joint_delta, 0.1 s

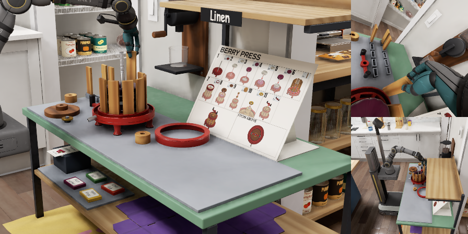R joints 8 25 -15 74 39 65 -67, 563 -77 238, -2 -2 -100, 82 57 -3, 7, tips 12 31 105, 17 50 105, 3 49 105. Torso joints 494. Base. Camera -362 -1557 558, 57 76 -30, 80 -60 0

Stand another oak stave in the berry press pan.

R511508500488503512488493t500505498i500498499m500498500 B500500500
